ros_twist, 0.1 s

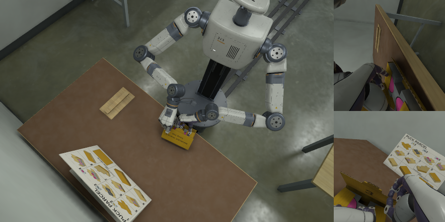R 588 -76 106, 21 18 -96, 98 1 21, 0, tips 18 43 105, 19 57 107, 6 45 62, -11 43 56, -22 41 51. L 547 -31 40, 70 -3 -71, 4 100 0, 65, tips 16 9 122, 15 -99 125, 6 -44 74, -10 -40 66, -22 -39 60. Base. Camera 1004 29 1360, -37 -12 -92, -46 88 7

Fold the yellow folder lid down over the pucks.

right_twist: {linear: {x: -0.057, y: -0.015, z: -0.012}, angular: {x: 0.00, y: 0.00, z: 0.00}}
right_gripper: {position: 0.000}
right_thumb: {thumb_x: 0.000, thumb_y: 0.000, thumb_z: 0.000}
right_index: {index_x: 0.000, index_y: 0.000, index_z: 0.000}
right_middle: {middle_x: 0.000, middle_y: 0.000, middle_z: 0.000}
right_ring: {ring_x: 0.000, ring_y: 0.000, ring_z: 0.000}
right_little: {little_x: 0.000, little_y: 0.000, little_z: 0.000}
left_twist: {linear: {x: 0.000, y: 0.000, z: 0.000}, angular: {x: 0.00, y: 0.00, z: 0.00}}
left_gripper: {position: 0.063}
left_thumb: {thumb_x: 0.000, thumb_y: 0.000, thumb_z: 0.000}
left_index: {index_x: 0.000, index_y: 0.000, index_z: 0.000}
left_middle: {middle_x: 0.000, middle_y: 0.000, middle_z: 0.000}
left_ring: {ring_x: 0.000, ring_y: 0.000, ring_z: 0.000}
left_little: {little_x: 0.000, little_y: 0.000, little_z: 0.000}
cmd_vel: {linear: {x: 0.000, y: 0.000}, angular: {z: 0.00}}
